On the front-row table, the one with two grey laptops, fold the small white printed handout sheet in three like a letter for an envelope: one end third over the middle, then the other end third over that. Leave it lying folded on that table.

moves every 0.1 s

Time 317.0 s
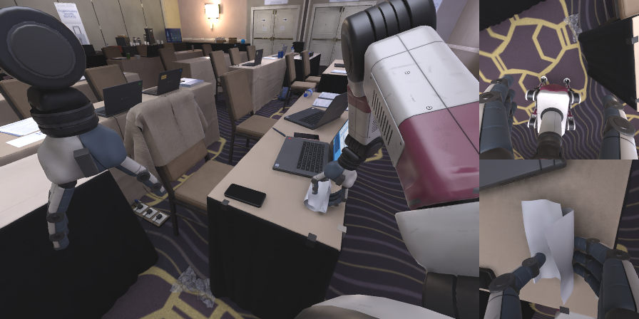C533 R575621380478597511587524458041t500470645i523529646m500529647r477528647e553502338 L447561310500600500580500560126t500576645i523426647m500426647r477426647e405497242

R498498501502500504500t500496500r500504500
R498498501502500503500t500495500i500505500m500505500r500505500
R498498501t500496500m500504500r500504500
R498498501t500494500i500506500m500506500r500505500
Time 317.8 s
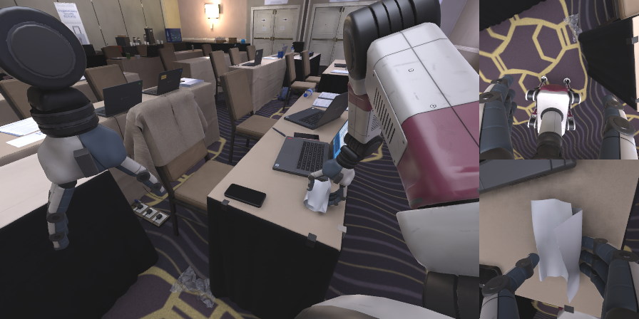C533 R572620381476596512587526458061t500460645i523538646m500538647r477538647e553501337 L447561310500600500580500560126t500576645i523426647m500426647r477426647e405497242

R497500501499500498500m500504500
R497500501499500497500t500494500i500505500m500505500r500505500
R497500502499500497500m500504500
R497499502499500498500t500494500i500506500m500506500r500505500
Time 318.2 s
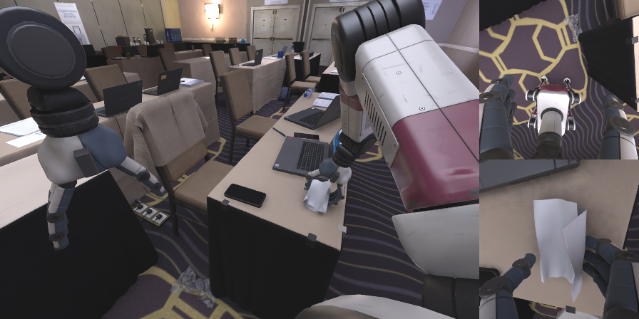C533 R571620382480598510588522457072t500455645i523544646m500544647r477544647e549502338 L447561310500600500580500560126t500576645i523426647m500426647r477426647e405497242

R497499502499500498500m500504500
R497500501
hold
hold
hold
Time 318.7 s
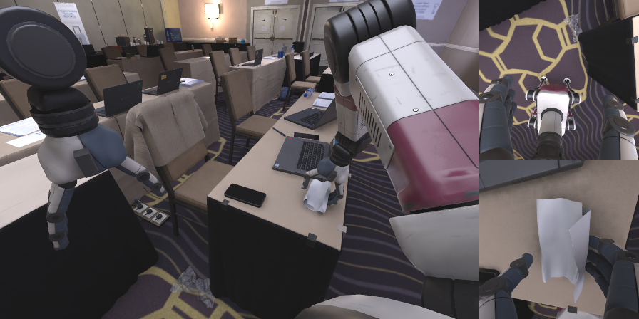C533 R570620382482598509588520457079t500451645i523547646m500547647r477547647e546502338 L447561310500600500580500560126t500576645i523426647m500426647r477426647e405497242

R502500500500501500500t500503500i500498500m500499500r500499500
R503500500500502500500t500507500i500496500m500497500r500497500
R504500500500503501500t500501500i500499500m500499500r500499500
R504500500500503501500t500503500i500498500m500498500r500498500
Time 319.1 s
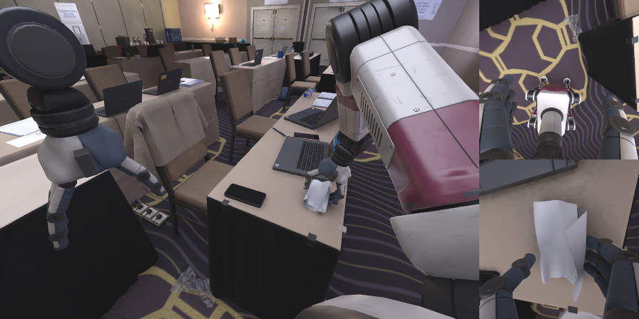C533 R571620382482598510587521455073t500455645i523545646m500545647r477545647e547503338 L447561310500600500580500560126t500576645i523426647m500426647r477426647e405497242

R504500500500503501500t500502500i500496500m500497500r500497500
R504501500500503501500t500503500i500495500m500495500r500495500
R504501500500503499500t500504500i500495500m500495500r500495500
R503502500499502497500t500504500i500495500m500495500r500495500
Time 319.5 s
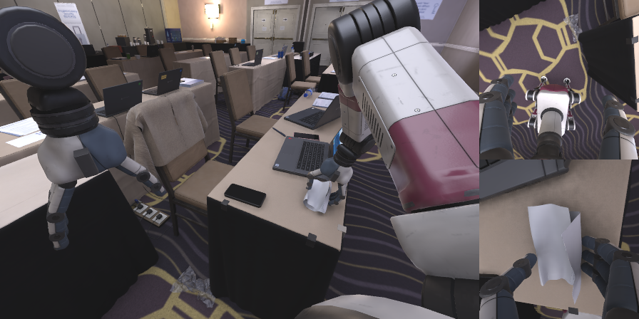C533 R573620382482598510585521451066t500457645i523540646m500541647r477541647e548503338 L447561310500600500580500560126t500576645i523426647m500426647r477426647e405497242

R501503500496502493500t500504500i500495500m500495500r500495500
R500504501493501489500t500505500i500495500m500495500r500495500
R499505501491500485500t500501500i500499500m500499500r500499500
R498505501490500483500t500504500i500498500m500498500r500498500
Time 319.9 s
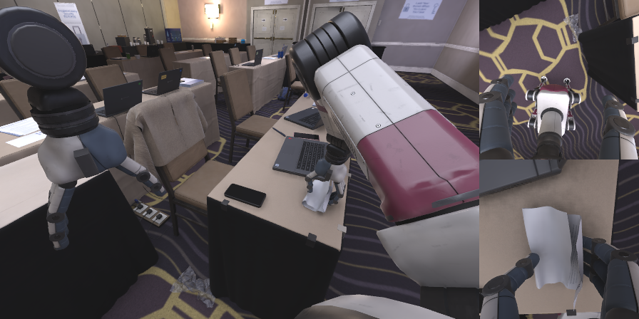C533 R574622382499600500586500449059t500461645i523536646m500537647r477537647e535509339 L447562310500600500580500560126t500576645i523426647m500426647r477426647e405497242

R498505501490500483500m500498500r500498500
R497504502490500483500t500502500i500499500m500499500r500499500
R497501502490500483500
R497497502491500484500
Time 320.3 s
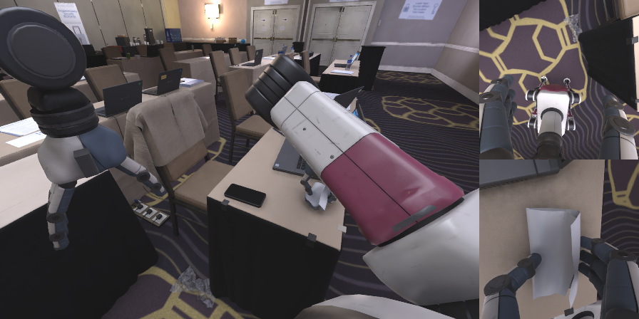C533 R573622383523596486583473451055t500464645i523536646m500536647r477536647e518522339 L447562310500600500580500560126t500576645i523426647m500426647r477426647e405497242

R497498502492500486500
R496500502493500489500
R497502502t500504500i500498500m500498500r500498500
R498503502500500500500t500507499i500496499m500496499r500496499
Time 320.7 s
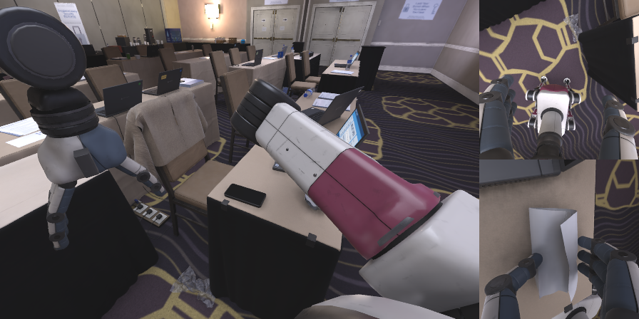C533 R571621383535592480579460453051t500467644i523535646m500535647r477535647e511531337 L447562310500600500580500560126t500576645i523426647m500426647r477426647e405497242

R499503501502500503500t500508499i500495499m500494499r500494499
R500503500502501504500t500507499i500494500m500494499r500494499
R500503500502501505500t500507499i500495500m500495500r500494500
R500504501503500505500t500506499i500496500m500496500r500494500
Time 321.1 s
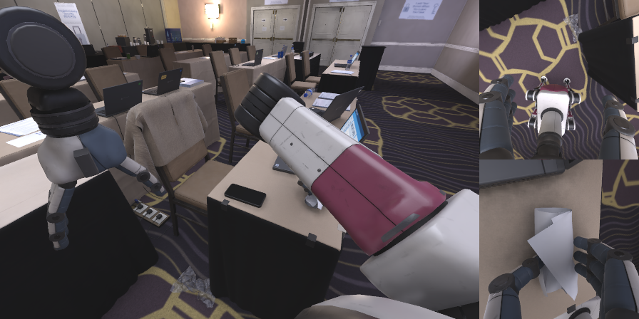C533 R571622384529594482581466451038t500473643i523529646m500529646r477530646e513529338 L447561310500600500580500560126t500576645i523426647m500426647r477426647e405497242

R499503501504499506500t500506499i500496500m500496500r500495500
R499503500504500506500i500495500m500496500r500495500
Rt500505500m500496500
R500502500501500502500i500496500m500496500r500495500
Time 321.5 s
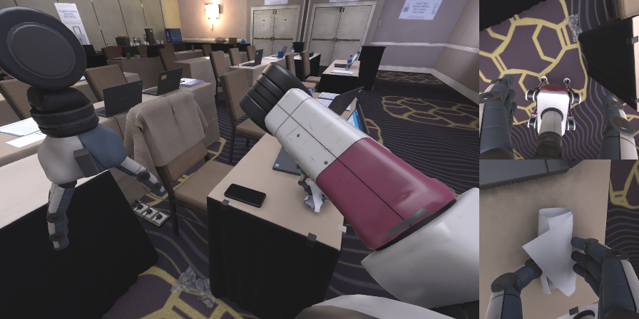C533 R570623384523596486583474450031t500477643i523526646m500525646r477528646e515525338 L447561310500600500580500560126t500576645i523426647m500426647r477426647e405497242

Rt500505500i500496500r500494500
Rt500505499m500496499r500494499
Rt500504500m500497500
Rt500502500m500499500
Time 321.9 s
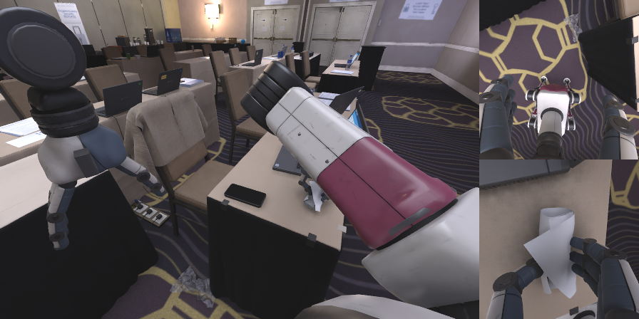C533 R570623384522597487583474450027t500478644i523524646m500522646r477526646e516525338 L447562310500600500580500560126t500576645i523426647m500426647r477426647e405497242

Rt500501500i500499500r500496500
hold
Rt500500501
Rr500498500
R500502500499500498500t500501500i500498500r500497499
R498502501497500495500
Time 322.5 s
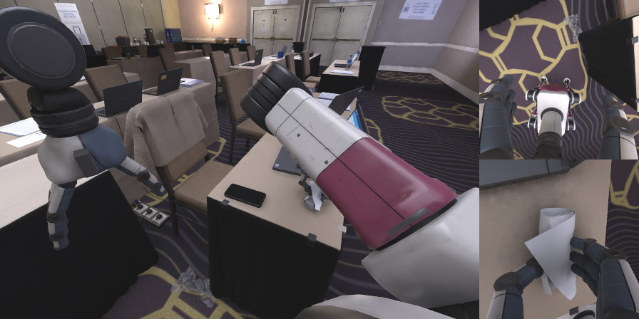C533 R570623384523596486583473451027t500478644i523524647m500522646r477524647e516525338 L447561310500600500580500560126t500576645i523426647m500426647r477426647e405497242

R496502502496500494500t500503499i500497499m500499500r500496499
R496502503t500506498i500495499m500497500r500495499
R498501502501500501500m500496499
R499501501505500508500t500505499
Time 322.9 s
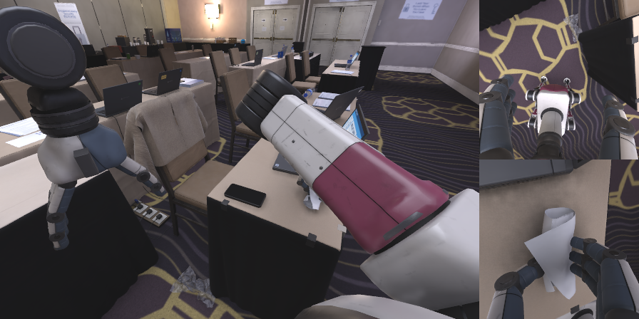C533 R569623385525596485582471451024t500480643i523524647m500522646r477523646e514528338 L447561310500600500580500560126t500576645i523426647m500426647r477426647e405497242

R500501501508500513500i500494499r500495499
R500500500509500516500
R500500500510500516500e536468504
R500501500510500516500t500499500i500498499m500500501r500499500
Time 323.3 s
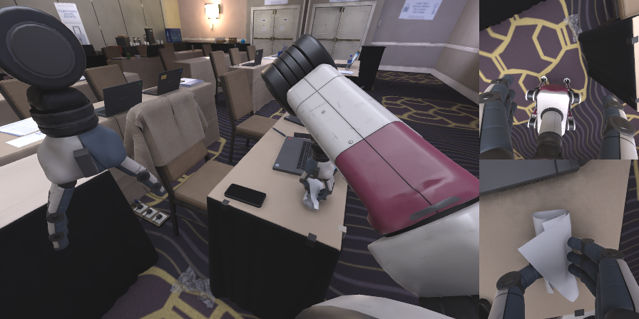C533 R569623385503600498586496449019t500483643i523521646m500519645r477520646e525516339 L447561310500600500580500560126t500576645i523426647m500426647r477426647e405497242

R499501500509500514500t500493501i500502500m500504501r500503500
R498500501506500511500t500491502i500504501m500505501r500505501
R498500501505500509500t500489502i500507501m500507501r500507501
R498501501504500507500t500492501i500507500r500507501
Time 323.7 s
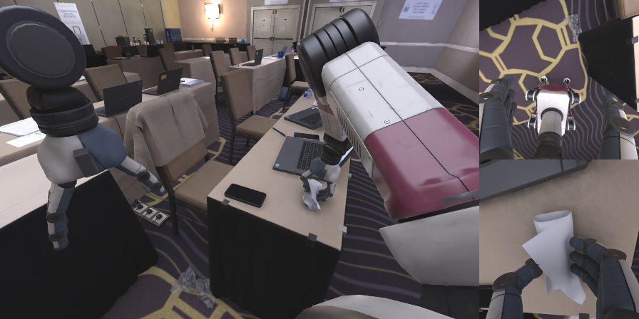C533 R568623385489599507585513449030t500476644i523524646m500524646r477524646e538508339 L447561310500600500580500560126t500576645i523426647m500426647r477426647e405497242

R498501501503500505500t500493500i500507500m500506500r500508501
R498500502502500503500t500495500i500507500r500508501
R498500501501500503500t500494500i500508500m500506500r500509500
R498500501501500502500m500504500r500508500
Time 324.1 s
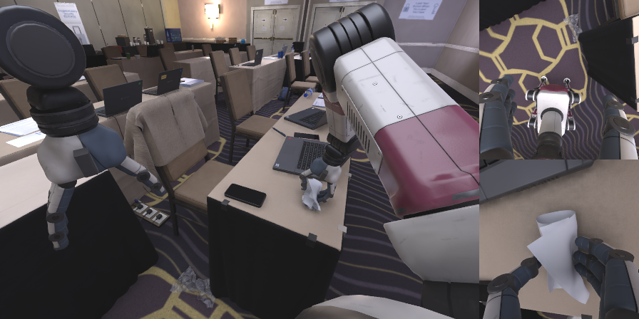C533 R567622386483598510584520450044t500468645i523533646m500530646r477533647e542506339 L447561310500600500580500560126t500576645i523426647m500426647r477426647e405497242

R498500502t500494500i500507500m500506500r500508500
R498501502i500502500m500505500r500503500
R497501502t500494500i500502500m500508500
Rm500507500
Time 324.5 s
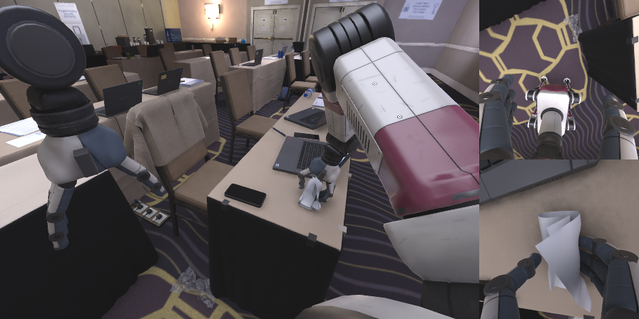C533 R566622387483598510584520450056t500463645i523537646m500536646r477538647e542506339 L447561310500600500580500560126t500576645i523426647m500426647r477426647e405497242

R498500501m500505500
R498500501m500501500
R499500501m500498500
hold
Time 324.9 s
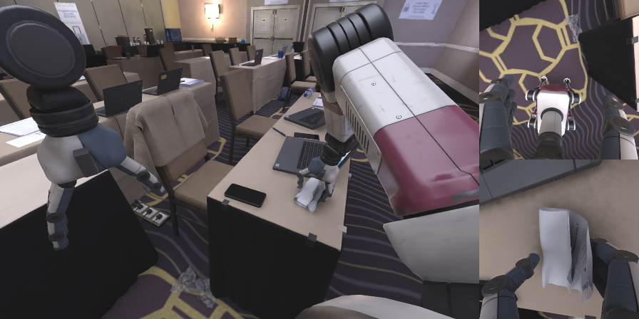C533 R565622387483598510584520450060t500461645i523537646m500539646r477538647e541506339 L447561310500600500580500560126t500576645i523426647m500426647r477426647e405497242

hold
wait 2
R501500500t500497500i500503500m500503500r500502500
R501499499500500501500t500496500i500504500m500504500r500504500
R502498499t500495500i500505500m500505500r500505500
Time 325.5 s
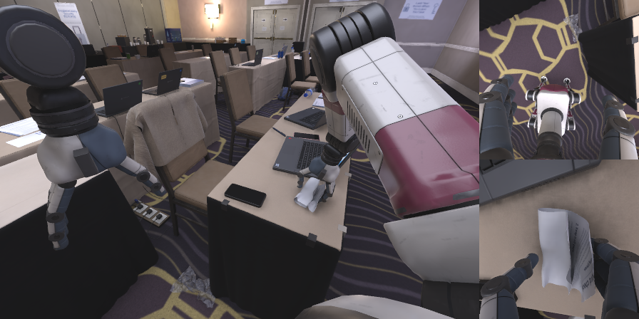C533 R566622387482598510584521450064t500459645i523540646m500540646r477540647e542506339 L447561310500600500580500560126t500576645i523426647m500426647r477426647e405497242

R502498498501500501500
R502498499t500495500i500505500m500504500r500504500
R502498499500500500500r500503500
R502497499499500499500t500494500i500505500m500505500r500505500
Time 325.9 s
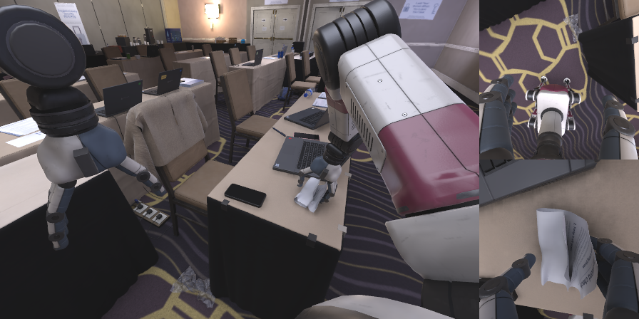C533 R566621386481598511584522450071t500455645i523544646m500544646r477544647e543505339 L447561310500600500580500560126t500576645i523426647m500426647r477426647e405497242

R501497499t500496500i500503500r500503500
R501497499499500498500t500494500i500505500m500506500r500505500
R500497499499500498500t500497500i500503500m500503500
R500496500498500498500t500494500i500505500m500505500r500506500
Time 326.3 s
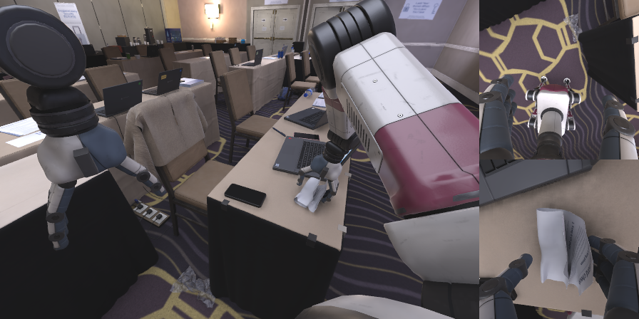C533 R567620386484598510584519450082t500450645i523549646m500549646r477549647e541505338 L447561310500600500580500560126t500576645i523426647m500426647r477426647e405497242

R501496500498500497500t500497500i500503500m500503500r500503500
R500496500498500496500t500494500i500506500m500506500r500505500
R499495500497500495500t500497500i500502500m500502500r500502500
R498494501496500494500t500494500i500506500m500506500r500506500
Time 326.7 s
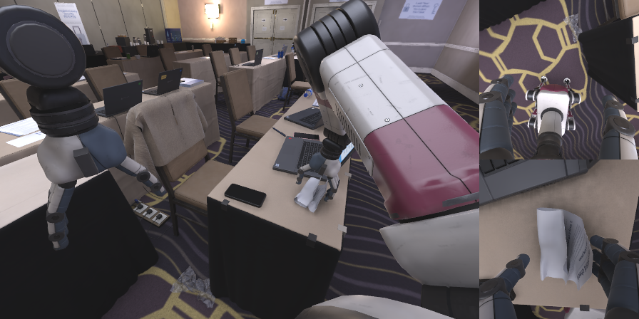C533 R567618386490599506585511449091t500445645i523554646m500554647r477553647e536506338 L447561310500600500580500560126t500576645i523426647m500426647r477426647e405497242

R498494502496500493500m500504500
R499497501497500495500
R499499500
hold
hold
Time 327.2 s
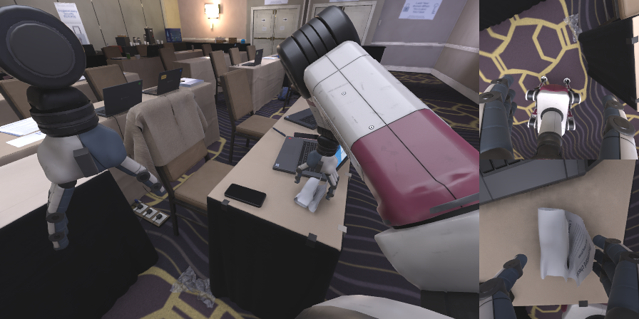C533 R566616386496600502586505449099t500441645i523558646m500557647r477557647e530508337 L447561310500600500580500560126t500576645i523426647m500426647r477426647e405497242

hold
R500495498499500497500t500502500i500498500m500498500r500498500
R499489496497500495500t500504500i500495500m500496500r500497500
R498487495497500494500r500496500
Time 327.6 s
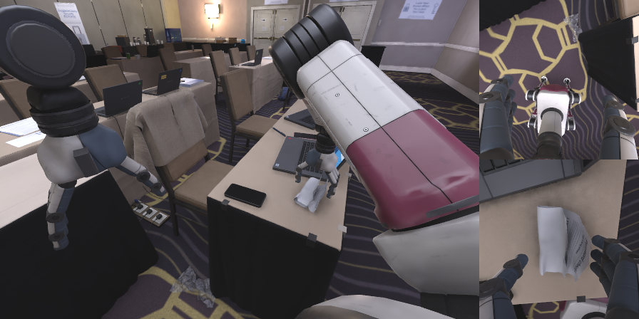C533 R566614385499600501586501449095t500443645i523556646m500556647r477556647e527507336 L447561310500600500580500560126t500576645i523426647m500426647r477426647e405497242

R498489495497500494500t500504500i500499500m500499500r500499500
R498492495496500495500t500501500i500497500m500497500r500498500
R498494496496500495500t500502500i500494500m500495500r500496500
R498497497497500495500t500503500
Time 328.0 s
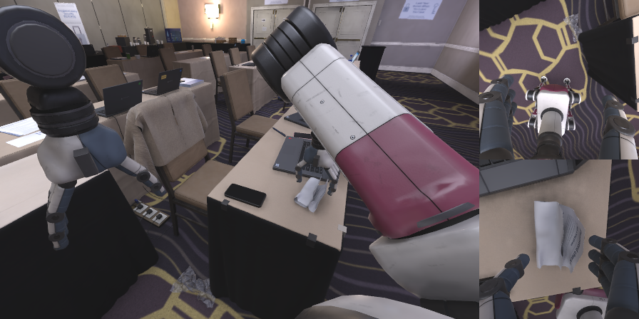C533 R566610383508600495586490449088t500445645i523550646m500551647r477552647e520508334 L447561310500600500580500560126t500576645i523426647m500426647r477426647e405497242

R497498498497500495500t500504500i500494500m500495500r500495500
R497498498497500495500i500496500m500495500r500495500
R497499498497500495500t500507500i500495500m500495500r500495500
R497499498497500495500t500503500i500496500m500495500r500495500
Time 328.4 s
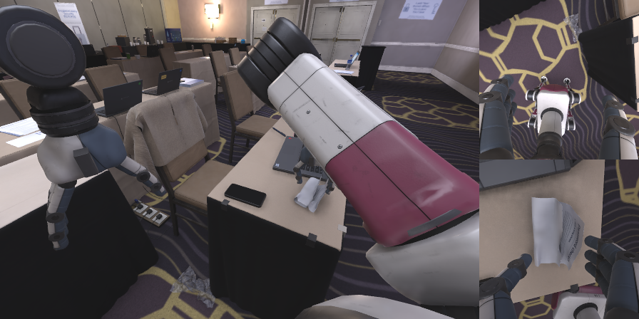C533 R565610382515598491584482450078t500450645i523545646m500546647r477547647e515511333 L447561310500600500580500560126t500576645i523426647m500426647r477426647e405497242

R497499498497500494500t500507500i500495500m500495500r500495500
R497500498496500494500t500503500i500496500m500495500r500495500
R497500498496500494500t500507500i500495500m500495500r500495500
R497501499496500494500t500508500i500495500m500495500r500495500
